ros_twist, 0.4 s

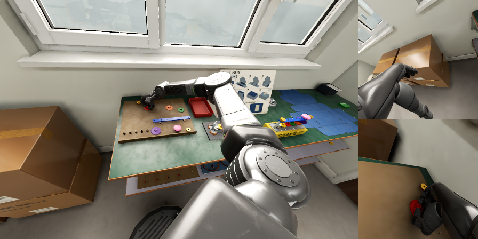R 654 -377 5, 5 5 -100, 98 21 6, 2, tips 18 34 105, 18 58 107, 7 44 71, -10 40 63, -21 39 57. L 452 242 247, 0 0 -100, -100 0 0, 96, tips 15 12 123, 21 -106 124, 4 -106 125, -13 -107 122, -28 -104 102. Base. Head -46 41. Camera 123 -61 559, 42 -54 -73, -71 -70 10

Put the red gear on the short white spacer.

right_twist: {linear: {x: -0.001, y: -0.001, z: 0.028}, angular: {x: 0.00, y: 0.00, z: 0.00}}
right_gripper: {position: 0.000}
right_thumb: {thumb_x: -0.001, thumb_y: 0.004, thumb_z: 0.000}
right_index: {index_x: 0.000, index_y: -0.006, index_z: 0.000}
right_middle: {middle_x: 0.000, middle_y: 0.000, middle_z: -0.010}
right_ring: {ring_x: 0.000, ring_y: 0.000, ring_z: -0.008}
right_little: {little_x: 0.000, little_y: 0.000, little_z: -0.006}
left_twist: {linear: {x: 0.000, y: 0.000, z: 0.000}, angular: {x: 0.00, y: 0.00, z: 0.00}}
left_gripper: {position: 0.096}
left_thumb: {thumb_x: 0.000, thumb_y: 0.000, thumb_z: 0.000}
left_index: {index_x: 0.000, index_y: 0.000, index_z: 0.000}
left_middle: {middle_x: 0.000, middle_y: 0.000, middle_z: 0.000}
left_ring: {ring_x: 0.000, ring_y: 0.000, ring_z: 0.000}
left_little: {little_x: 0.000, little_y: 0.000, little_z: 0.000}
cmd_vel: {linear: {x: 0.000, y: 0.000}, angular: {z: 0.000}}
head: {pan: 0.00, tilt: 0.00}
